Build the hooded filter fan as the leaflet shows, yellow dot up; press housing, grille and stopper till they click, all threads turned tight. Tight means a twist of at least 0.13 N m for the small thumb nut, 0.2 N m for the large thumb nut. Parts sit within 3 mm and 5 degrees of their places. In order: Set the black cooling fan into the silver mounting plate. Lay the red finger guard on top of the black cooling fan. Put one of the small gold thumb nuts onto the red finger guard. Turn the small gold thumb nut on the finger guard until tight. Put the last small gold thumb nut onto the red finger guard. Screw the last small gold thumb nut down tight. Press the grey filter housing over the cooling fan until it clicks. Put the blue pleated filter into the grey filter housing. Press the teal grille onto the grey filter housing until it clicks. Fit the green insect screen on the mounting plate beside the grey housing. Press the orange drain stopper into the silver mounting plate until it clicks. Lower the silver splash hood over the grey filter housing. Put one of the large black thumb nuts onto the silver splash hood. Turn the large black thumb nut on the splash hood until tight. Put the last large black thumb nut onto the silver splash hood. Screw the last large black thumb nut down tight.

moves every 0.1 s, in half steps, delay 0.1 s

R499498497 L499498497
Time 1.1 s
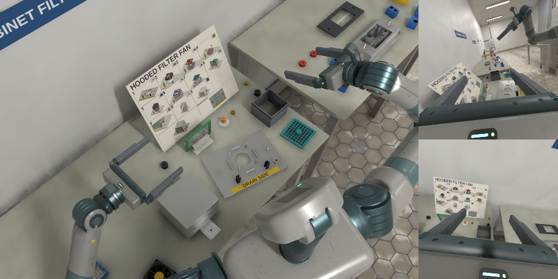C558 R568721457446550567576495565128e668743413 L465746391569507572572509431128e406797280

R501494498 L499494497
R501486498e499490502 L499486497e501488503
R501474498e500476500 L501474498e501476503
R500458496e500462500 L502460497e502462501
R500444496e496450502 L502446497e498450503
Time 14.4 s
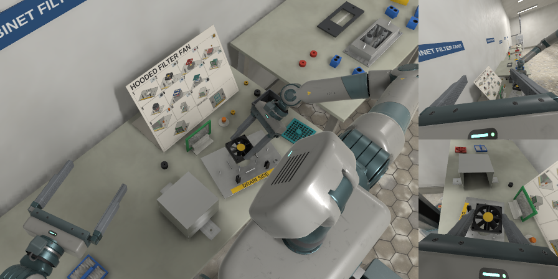C558 R523795423438570466452500588079e639711425 L433698350539507592591509461128e417749225

hold
R502502497
hold
hold
hold
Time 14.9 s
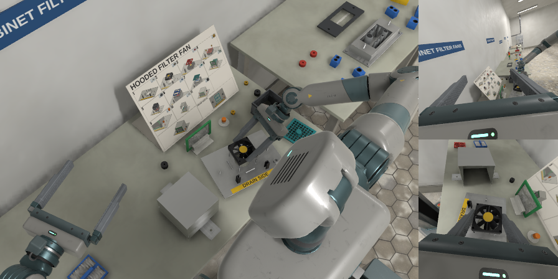C558 R525800424438571467453500588079e639712424 L433698350539507592591509461128e417749225

hold
R499496497
R498496496
hold
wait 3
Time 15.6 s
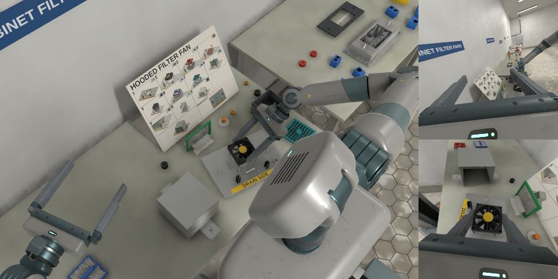C558 R525800424438571466453500588079e639712424 L433698350539507592591509461128e417749225

R502500497
R505502496
R507504495502502501500
R507508495
R505510496
R502512497
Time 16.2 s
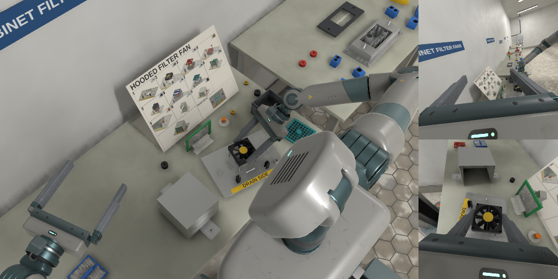C558 R526801423438571467453500588079e639712424 L433698350539507592591509461128e417749225

R501514498
R501514498
R501514498
R501512498
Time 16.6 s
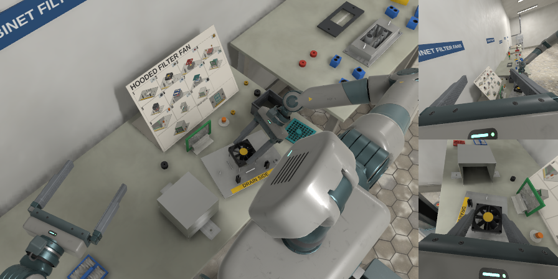C558 R526803423437571467453500588079e639714423 L433698350539507592591509461128e417749225

R501512498
R501512498
R501514498
R501514498
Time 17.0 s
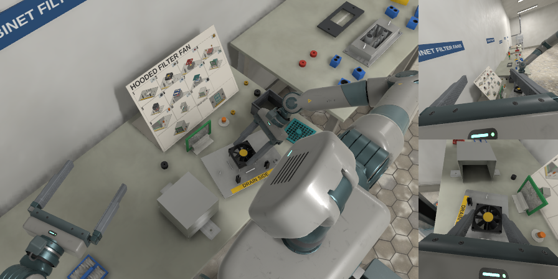C558 R526805423437571467453500589079e639716423 L433698350539507592591509461128e417749225

R501514498
R501512498e492510502
R501512498e492510502
R501512498e493510500
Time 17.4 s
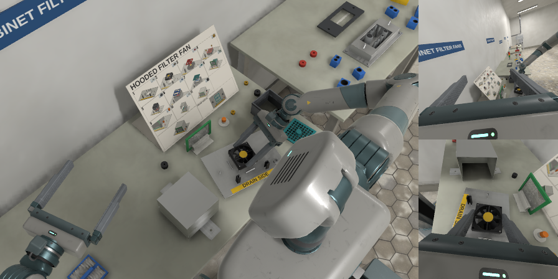C558 R526808423437571467453500588079e638718422 L433698350539507592591509461128e417749225

R501512498e494512499
R501514498e494512499
R499514497
R499514497
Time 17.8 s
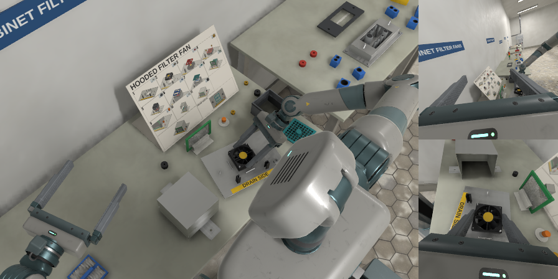C558 R526810423437571467453500588079e638719422 L433698350539507592591509461128e417749225

R499510497
hold
R501498498
hold
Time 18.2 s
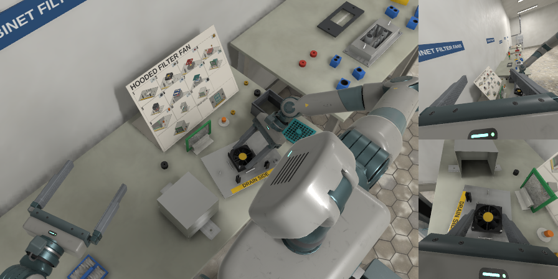C558 R526812423437571467453500589079e637720422 L433698350539507592591509461128e417749225

hold
hold
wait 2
R501498498500500500510
hold
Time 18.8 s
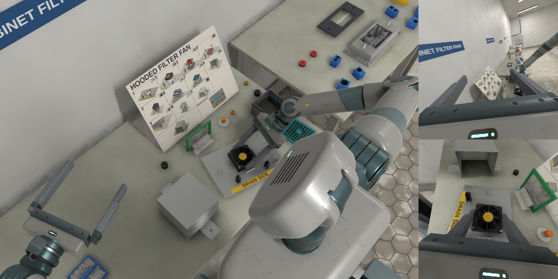C558 R526812423437571467454500589082e637720422 L433698350539507592591509461128e417749225

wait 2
R504490500
R523466509
R543434518
R554400522500498500500
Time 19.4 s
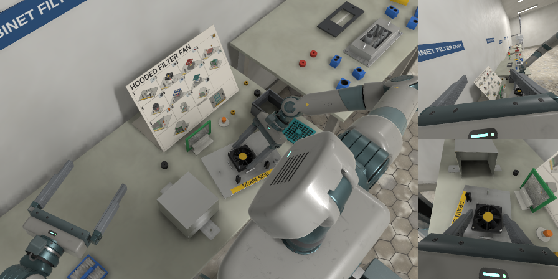C558 R526811424437571467454500589089e638719422 L433698350539507592591509461128e417749225

R550372518
R531348507499496502500
R508334491499494502513
R487330471498492503500
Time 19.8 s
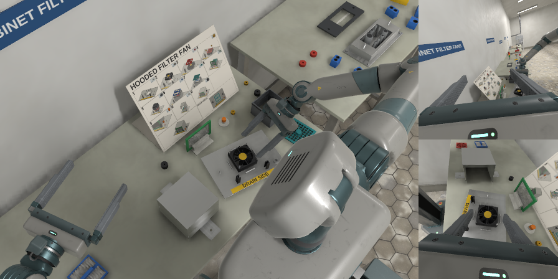C558 R534796427438571467453500588089e643699425 L433698351539507592591509461128e417749225

R467336453498492503500
R446358426498492503500
R427390399498490503500
R410432377498490503500
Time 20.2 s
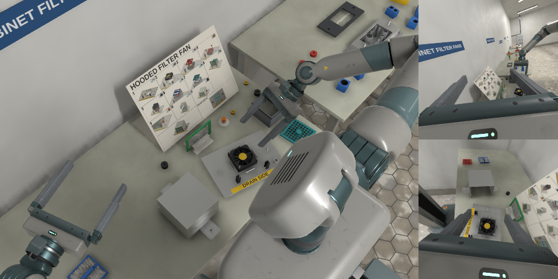C558 R530768422438570464450500587102e644679427 L433698351539507592591509461128e417749225

R399468369498490503500
R393502366498492503500
R392524367498492503500
R391538366498492503500
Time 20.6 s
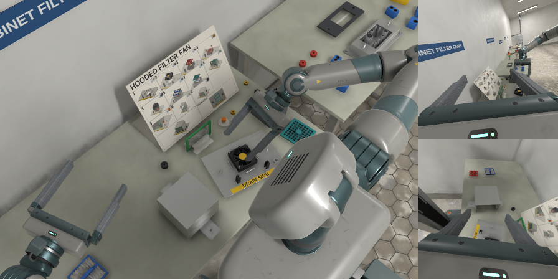C558 R516760402440569460445500583102e640699427 L433698350539507592591509461128e417749225

R391546366499492502500
R392548365499492502500
R393550366499492502500
R395552367498492503500
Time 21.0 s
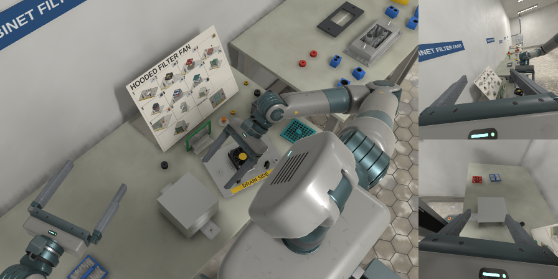C558 R499767381441568456441500581102e622733425 L433698351539507592591509461128e417749225

R395554367498490503500
R398556366499490502500
R398558366499490502500
R398558366499492502500
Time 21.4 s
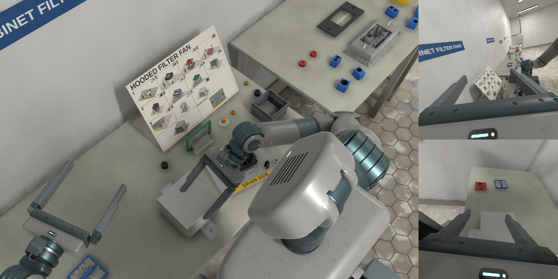C558 R483776360442566453437500578102e600756415 L433698350539507592591509461128e417749225

R400560367501492503500
R400560367501492503500
R400562370499492502500
R400562370499492502500
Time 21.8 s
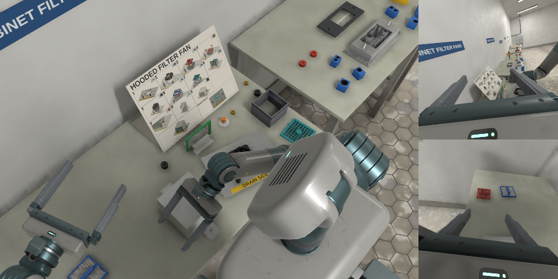C558 R466786339444566450433500575102e580771400 L433698350539507592591509461128e417749225

R401564372499494502500
R403566373499494502500
R406568380499494502500
R420566400
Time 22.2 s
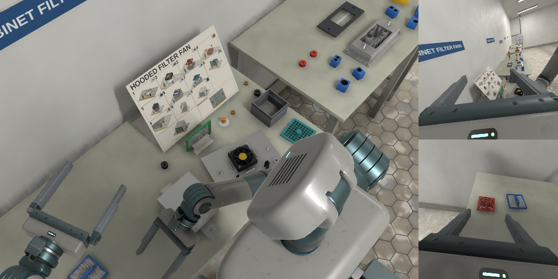C558 R450796319445565447430500572102e563778384 L433699350539507592591509461128e417749225

R438556424499496502500
R464538455
R484520479
hold
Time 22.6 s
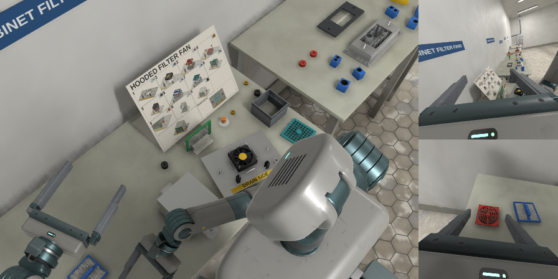C558 R439805305447564445428500570102e552780373 L433699350539507592591509461128e417749225

hold
hold
hold
hold
hold
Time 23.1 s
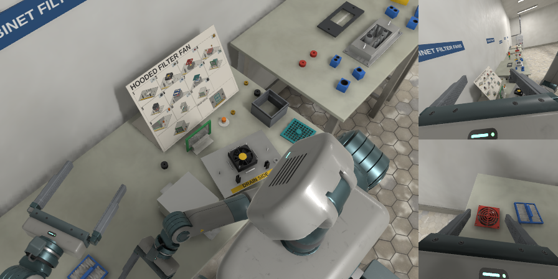C558 R438807304447564445428500570102e552780372 L433698350539507592591509461128e417749225

R503498502
R505498503
hold
hold
hold
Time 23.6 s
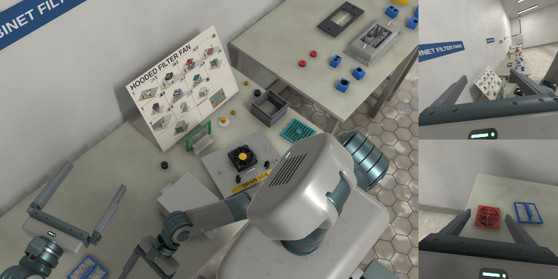C558 R438807304446564445429500570102e552780373 L433698350539507592591509461128e417749225

R501502498
R493516491
R484530484500502500500
R478538478
R476536477
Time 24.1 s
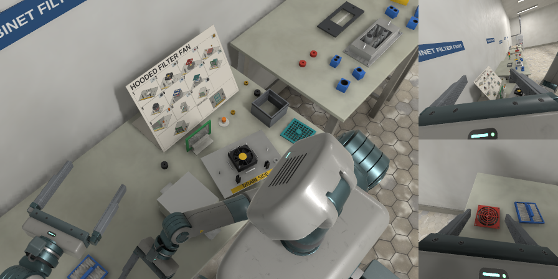C558 R437809304446564445429500570102e551780372 L433698350539507592591509461128e417749225

R484524484
hold
hold
hold
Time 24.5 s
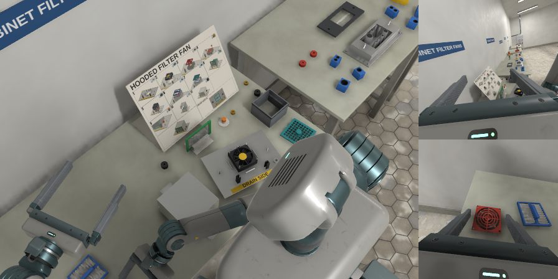C558 R434814301446564446429500571102e549780368 L433699350539507592591509461128e417749225

R503498499502500501471
hold
hold
hold
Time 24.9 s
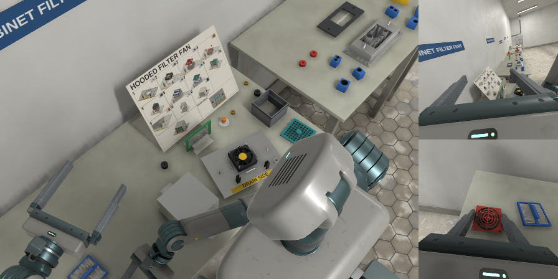C558 R434814301446564446429500571079e549780368 L433698350539507592591509461128e417749225

hold
R503498499499500502493
hold
hold
R503498499500500500500
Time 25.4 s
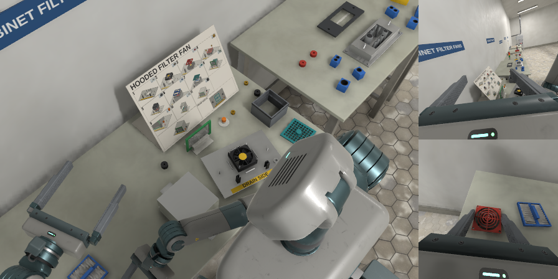C558 R434814300446564446429500571079e549780368 L433699350539507592591509461128e417749225

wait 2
R512462514
R526428531500502500500
R547400562500504500500
R569396587500506500500
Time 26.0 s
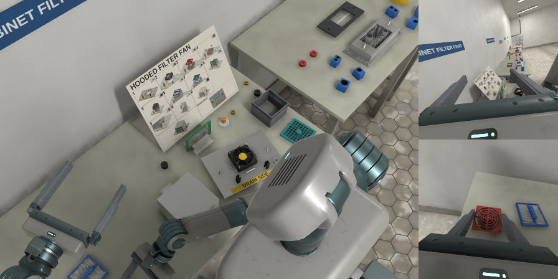C558 R435810302446564446429500571079e550780370 L433699350539507592591509461128e417749225

R586404611500506500500
R598414622500506500500
R603426630500508500500
R605434633500508500500
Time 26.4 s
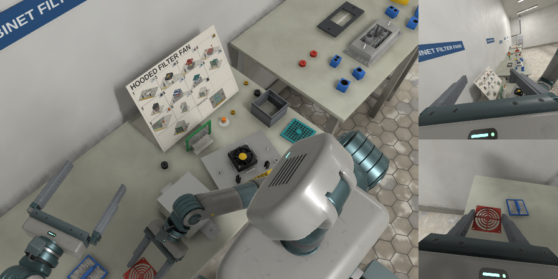C558 R444796315444564448432500573079e559778382 L433698350539507592591509461128e417749225

R607444634500510500500
R607452637500510500500
R611462639498510499500
R610468641498510499500
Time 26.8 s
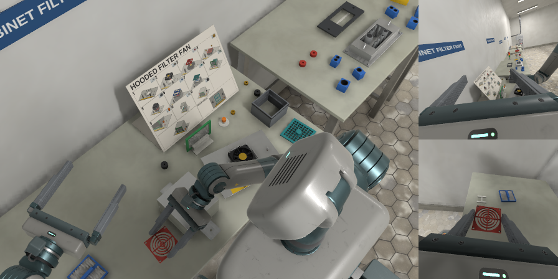C558 R462785338441564451436500577079e576772397 L433698350539507592591509461128e417749225

R612474642500510500500
R612480642500510500500
R612484642500510500500
R610490641500510500500
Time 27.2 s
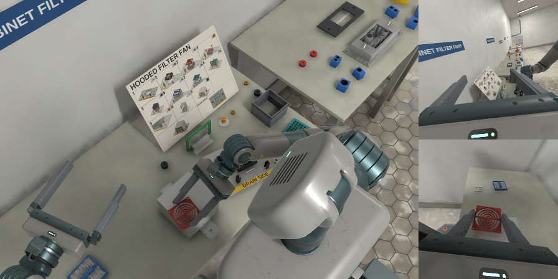C558 R477781358439565454440500580079e600759411 L433698350539507592591509461128e417749225

R610496641499510502500
R610504641500512500500
R609512643500512500500
R609520643502512501500
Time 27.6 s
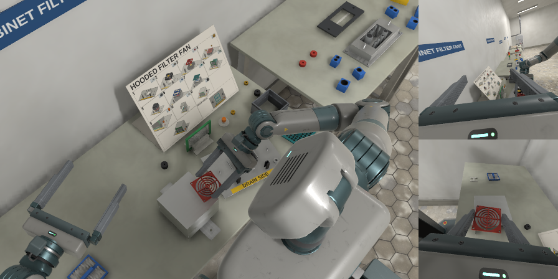C558 R494780380437564457444501583079e623739420 L433698350539507592591509461128e417749225

R608532640502510501500
R606544636502510501500
R600562630500508500500
R592576619500508500500
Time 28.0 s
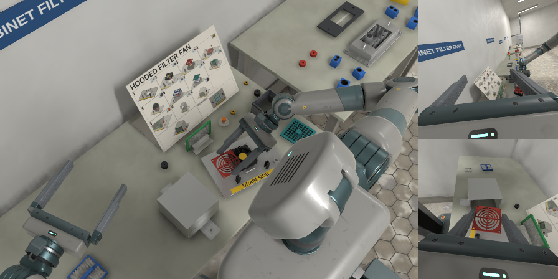C558 R510784402434564460449501586079e638719422 L433698350539507592591509461128e417749225

R572586591
R549584559503504499500
R527562530
hold
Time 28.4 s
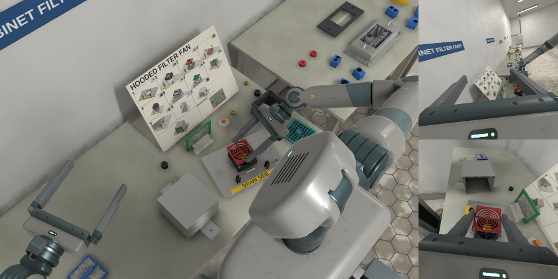C558 R524797422432564463452501588079e642718419 L433698351539507592591509461128e417749225

hold
R501502498
hold
hold
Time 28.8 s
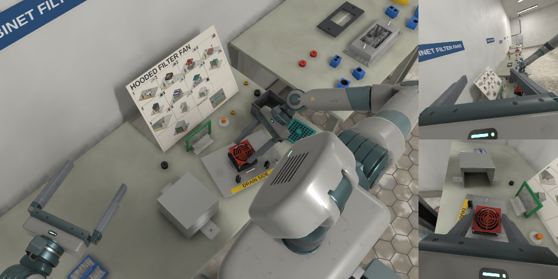C558 R526802423433564464453500588079e641720418 L433698350539507592591509461128e417749225

hold
hold
R498498496
hold
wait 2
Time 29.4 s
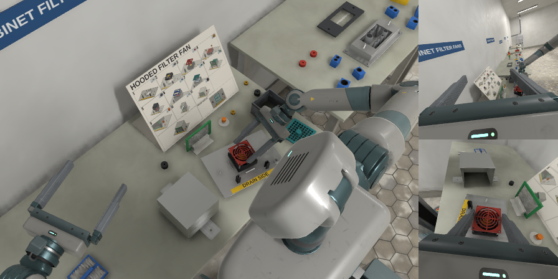C558 R526802423433564464453500588079e641721418 L433698350539507592591509461128e417749225

hold
R502500497500502500500
R504504498499502502500
R505508496
R502512497499502502500
R502512497
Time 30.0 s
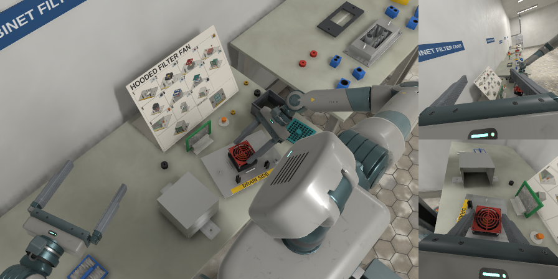C558 R526802423432564464453500588079e642721417 L433698350539507592591509461128e417749225

R501512498
R501512498
R501512498
R501512498
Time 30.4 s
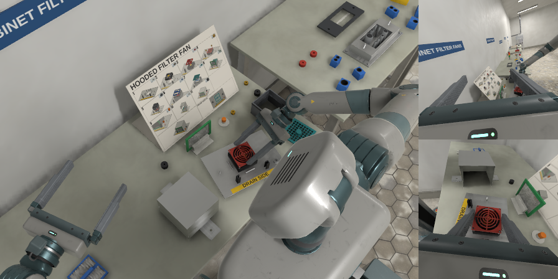C558 R526805423432564464454500589079e641723416 L433698350539507592591509461128e417749225

R501512498
R501512498
R499512497
R499510497
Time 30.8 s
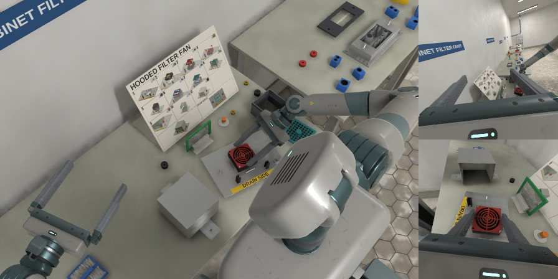C558 R526807423432564464454500589079e641724416 L433698350539507592591509461128e417749225

hold
R501498498
hold
hold
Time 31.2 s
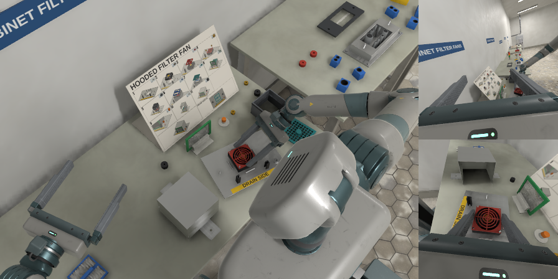C558 R526808423432564464454500589079e640725416 L433698350539507592591509461128e417749225

hold
hold
hold
R501498498500500500510
hold
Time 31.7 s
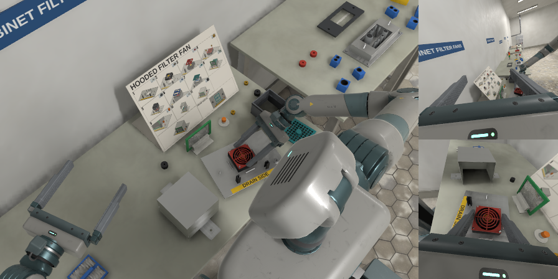C558 R526808423432564464454500589079e640725416 L433698350539507592591509461128e417749225

hold
hold
R503494499
R521474508
R540450523501500498500
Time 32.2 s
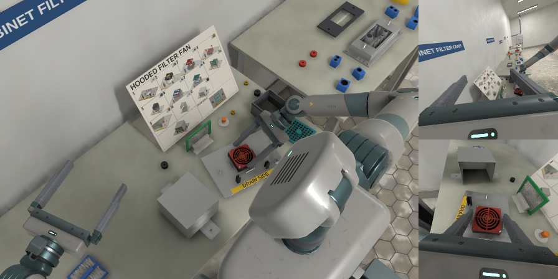C558 R526808423432564464454500589089e641725416 L433698350539507592591509461128e417749225

R544440556507498488500
R533444589512496475460
R507466615522494459460e456488548
R485490633527494446460e420552541
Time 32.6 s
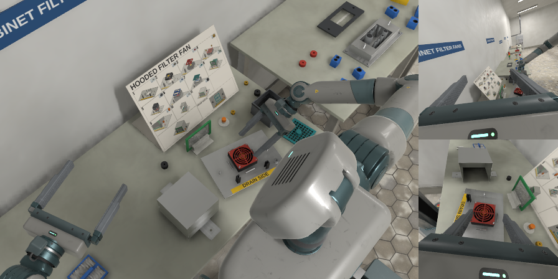C558 R532799432437570466453500588074e643715419 L433698350539507592591510461128e417749225

R469510644534494439481e382604535
R462518656540496431500e339628538
R460520662543496426500e307614545
R458518663543496426500e294578555
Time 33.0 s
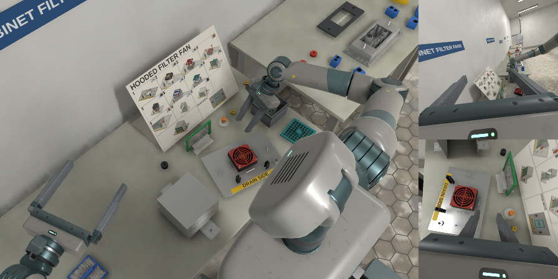C558 R527801454464590478449501586049e628726425 L433698351539507592591509461128e417749225

R461524642538496434500e312536556
R471540606531496451500e355516542
R483548564521498468500e406510522
R494538529
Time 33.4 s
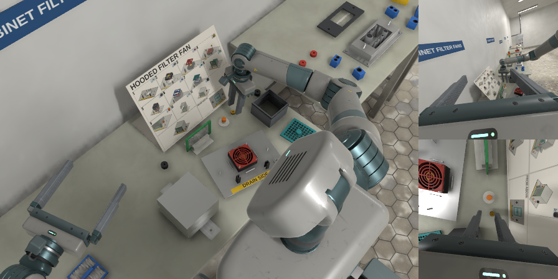C558 R521806476495600496448501585040e599736433 L433699351539507592591509461128e417749225

R501520510507498492500
hold
R501502498
hold
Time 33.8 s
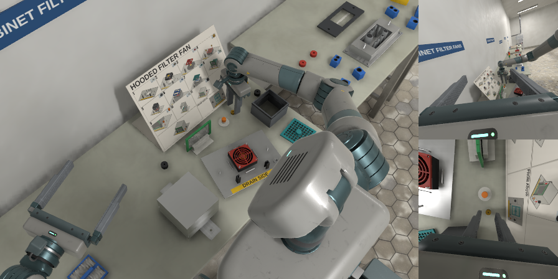C558 R521810478500600499447501585040e593737434 L433698350539507592591510461128e417749225

hold
hold
hold
hold
hold
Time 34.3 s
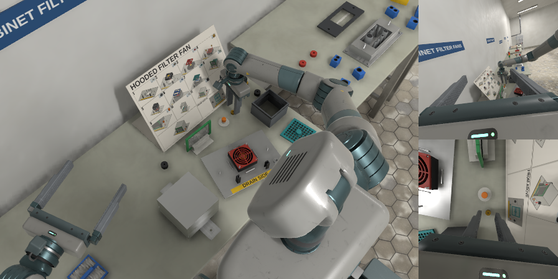C558 R521810478500600500447501585040e593737434 L433698350539507592591509461128e417749225

R503516499502502501500
R504532500
R505542499
R503540499
R501526498
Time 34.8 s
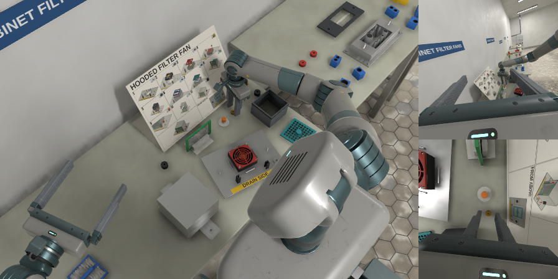C558 R521814479500600500448500585040e593738433 L433698350539507592591509461128e417749225

R501514498
hold
hold
hold
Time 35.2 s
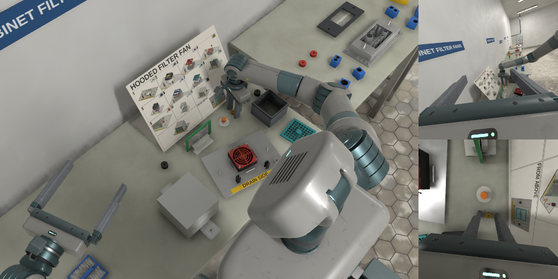C558 R521817479500600500448500585040e592739432 L433698350539507592591509461128e417749225

R501498498500500500460
hold
hold
hold
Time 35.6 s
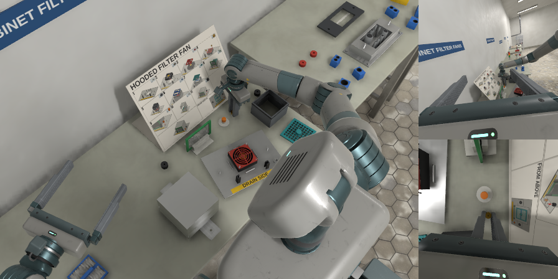C558 R521818478500600500448500585017e592739432 L433698350539507592591509461128e417749225

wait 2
R501468482
R501440463500498500500
R503426423500494500500
R506434387500492500500
R507448358499488502500e555500481
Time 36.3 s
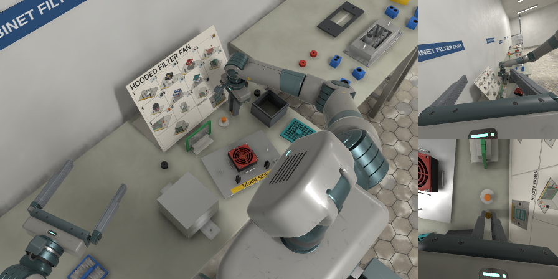C558 R521811474500600501447499585017e596737433 L433698351539507592591509461128e417749225

R507456346497486501500
R508460340497486501500
R506462339498486499500
R506462339498486499500
